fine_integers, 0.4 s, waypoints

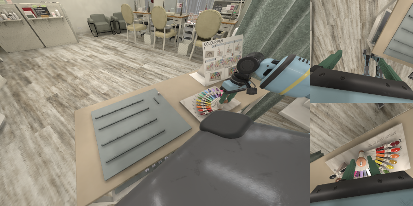R 278 -588 89, -2 -1 -100, 38 93 -1, 36. L 423 287 301, 0 0 -100, 0 -100 0, 110. Base. Head -37 47. Camera 197 -48 487, 54 -41 -73, -61 -79 0
27813,-58833,8864,-6037,-30625,146,3605,42258,28722,30058,31411,9,19,11000,0,0,0,-6520,8201

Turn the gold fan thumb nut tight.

27829,-58820,8882,-6170,-30599,130,118,42260,28727,30055,31412,9,19,11000,-2,18,-2,-6512,8199
